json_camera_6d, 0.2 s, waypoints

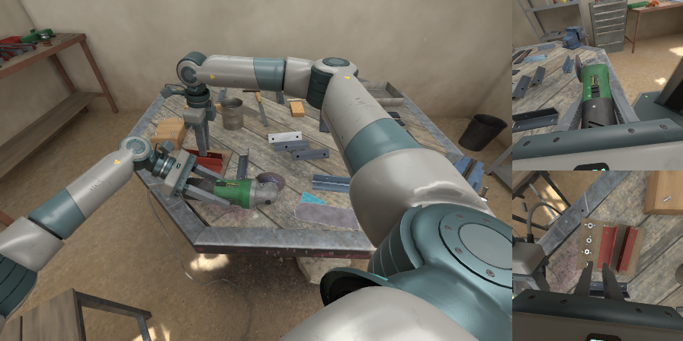R -172 -70 750, -6 72 69, 14 -68 72, 22. L -84 67 642, 85 43 30, -10 69 -72, 60. Base. Head -39 44. Camera 600, 0 -72 -70
{"right": {"position": [-0.172, -0.070, 0.750], "rotation": [-0.989, -0.136, 0.062, 0.138, -0.677, 0.723], "gripper": 0.022}, "left": {"position": [-0.084, 0.067, 0.642], "rotation": [0.510, -0.584, -0.632, -0.096, 0.692, -0.716], "gripper": 0.060}, "base": [0.000, 0.000, 0.000], "head": [-0.673, 0.766]}

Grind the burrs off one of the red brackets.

{"right": {"position": [-0.192, -0.073, 0.803], "rotation": [-0.990, -0.105, 0.097, 0.143, -0.690, 0.709], "gripper": 0.022}, "left": {"position": [-0.083, 0.064, 0.639], "rotation": [0.501, -0.578, -0.645, -0.093, 0.705, -0.703], "gripper": 0.050}, "base": [0.000, 0.000, 0.000], "head": [-0.673, 0.766]}
